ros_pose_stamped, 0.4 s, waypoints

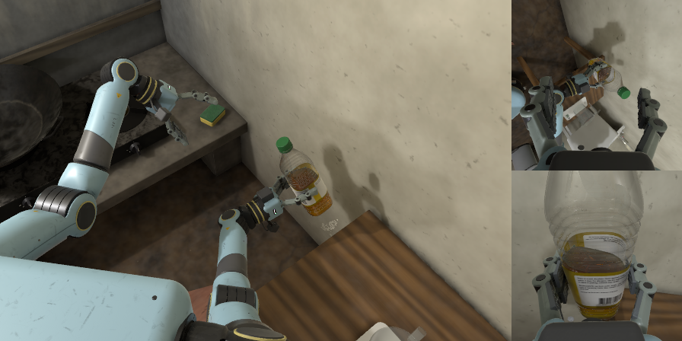R 641 -292 181, 63 -77 13, -76 -57 30, 76. L 673 -12 344, 14 -70 -70, 47 -58 67, 104. Camera -48 -262 1146, 59 9 -80, 15 -99 -1
right_pose: {position: {x: 0.6413, y: -0.2920, z: 0.1813}, orientation: {x: 0.630, y: -0.188, z: 0.624, w: 0.423}}
right_gripper: {position: 0.0763}
left_pose: {position: {x: 0.6726, y: -0.0118, z: 0.3441}, orientation: {x: 0.887, y: 0.252, z: -0.031, w: 0.385}}
left_gripper: {position: 0.1040}

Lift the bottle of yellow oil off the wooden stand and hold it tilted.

right_pose: {position: {x: 0.6883, y: -0.2109, z: 0.1920}, orientation: {x: 0.628, y: 0.006, z: 0.670, w: 0.395}}
right_gripper: {position: 0.0670}
left_pose: {position: {x: 0.6734, y: -0.0140, z: 0.3465}, orientation: {x: 0.889, y: 0.250, z: -0.028, w: 0.382}}
